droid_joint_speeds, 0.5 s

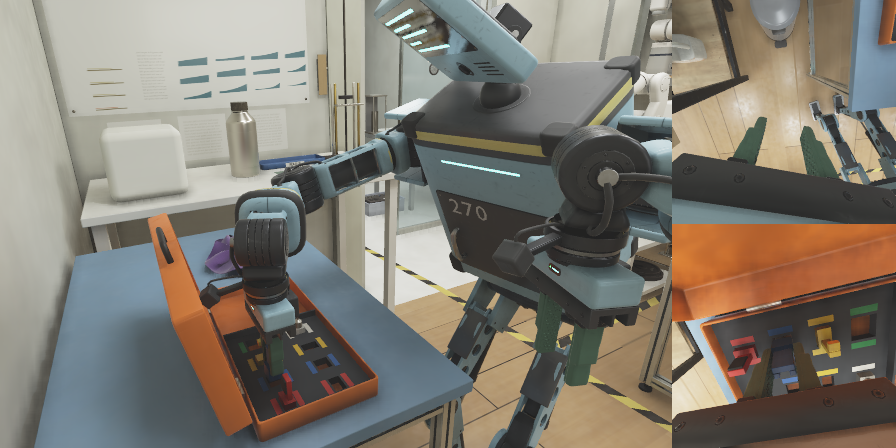R joints 104 11 -78 67 74 -93 64, 594 -53 857, 0 0 -100, -16 -99 0, 25. L joints 129 65 -88 121 100 -98 27, 421 301 998, 0 0 -100, -50 -87 0, 44. Torso joints 395. Base. Camera 832 462 1293, -55 -76 -34, -80 59 -3

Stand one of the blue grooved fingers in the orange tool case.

[-0.01, 0.00, 0.00, -0.01, -0.01, 0.01, 0.01, 0.85, 0.00, 0.00, 0.00, 0.00, 0.00, 0.00, 0.00, 0.60, 0.000, 0.000, 0.000, 0.000]
